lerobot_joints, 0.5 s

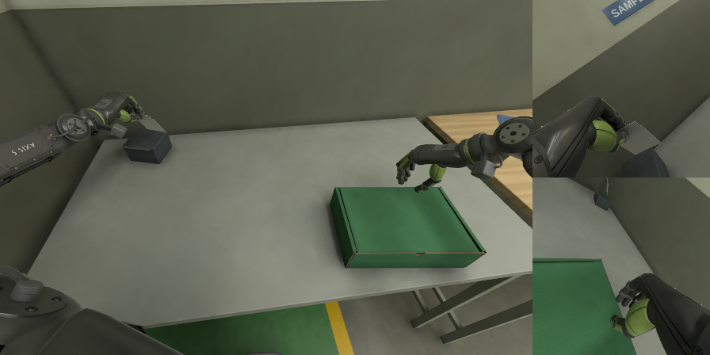R joints 76 35 -70 64 99 -65 -41, 612 -170 154, 1 2 -100, 46 89 2, 24, tips 15 27 124, 21 67 125, 4 66 125, -13 68 122, -28 69 109. L joints 28 85 -40 77 -63 -1 152, 559 626 212, 65 12 -75, -74 -14 -66, 0, tips 14 -40 124, 21 -51 126, 4 -53 125, -13 -45 121, -28 -49 110. Torso joints 428. Base. Head 21 46. Camera 98 31 598, 65 25 -72, 36 -93 0
{"right_j1.pos": 76.0, "right_j2.pos": 35.2, "right_j3.pos": -70.2, "right_j4.pos": 64.1, "right_j5.pos": 98.6, "right_j6.pos": -65.1, "right_j7.pos": -41.0, "right_grip.pos": 25, "right_thumb_x.pos": 14.9, "right_thumb_y.pos": 27.3, "right_thumb_z.pos": 124.3, "right_index_x.pos": 20.9, "right_index_y.pos": 67.0, "right_index_z.pos": 125.3, "right_middle_x.pos": 4.4, "right_middle_y.pos": 66.4, "right_middle_z.pos": 125.1, "right_ring_x.pos": -12.9, "right_ring_y.pos": 67.6, "right_ring_z.pos": 121.6, "right_little_x.pos": -27.8, "right_little_y.pos": 69.3, "right_little_z.pos": 109.2, "left_j1.pos": 28.2, "left_j2.pos": 85.0, "left_j3.pos": -40.4, "left_j4.pos": 77.3, "left_j5.pos": -63.2, "left_j6.pos": -1.3, "left_j7.pos": 151.8, "left_grip.pos": 0, "left_thumb_x.pos": 14.5, "left_thumb_y.pos": -40.4, "left_thumb_z.pos": 124.2, "left_index_x.pos": 21.4, "left_index_y.pos": -50.7, "left_index_z.pos": 125.6, "left_middle_x.pos": 4.3, "left_middle_y.pos": -52.7, "left_middle_z.pos": 124.9, "left_ring_x.pos": -12.5, "left_ring_y.pos": -45.5, "left_ring_z.pos": 121.5, "left_little_x.pos": -27.7, "left_little_y.pos": -49.2, "left_little_z.pos": 109.7, "t1.pos": 427.5, "forward.pos": 0.0, "left.pos": 0.0, "turn_left.pos": 0.0, "pan.pos": 20.9, "tilt.pos": 45.8}

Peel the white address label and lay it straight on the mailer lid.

{"right_j1.pos": 76.0, "right_j2.pos": 35.2, "right_j3.pos": -70.2, "right_j4.pos": 64.1, "right_j5.pos": 98.6, "right_j6.pos": -65.1, "right_j7.pos": -41.0, "right_grip.pos": 25, "right_thumb_x.pos": 14.7, "right_thumb_y.pos": 27.1, "right_thumb_z.pos": 124.3, "right_index_x.pos": 20.8, "right_index_y.pos": 67.2, "right_index_z.pos": 125.3, "right_middle_x.pos": 4.4, "right_middle_y.pos": 65.7, "right_middle_z.pos": 124.3, "right_ring_x.pos": -12.9, "right_ring_y.pos": 67.5, "right_ring_z.pos": 121.6, "right_little_x.pos": -27.7, "right_little_y.pos": 69.2, "right_little_z.pos": 109.2, "left_j1.pos": 53.2, "left_j2.pos": 87.2, "left_j3.pos": -68.9, "left_j4.pos": 81.3, "left_j5.pos": -45.0, "left_j6.pos": -5.5, "left_j7.pos": 136.8, "left_grip.pos": 0, "left_thumb_x.pos": 16.5, "left_thumb_y.pos": -49.4, "left_thumb_z.pos": 121.2, "left_index_x.pos": 20.5, "left_index_y.pos": -43.2, "left_index_z.pos": 122.6, "left_middle_x.pos": 4.3, "left_middle_y.pos": -47.7, "left_middle_z.pos": 121.9, "left_ring_x.pos": -12.5, "left_ring_y.pos": -45.2, "left_ring_z.pos": 121.3, "left_little_x.pos": -27.7, "left_little_y.pos": -49.2, "left_little_z.pos": 109.7, "t1.pos": 427.2, "forward.pos": 0.0, "left.pos": 0.0, "turn_left.pos": 0.0, "pan.pos": 21.0, "tilt.pos": 45.8}
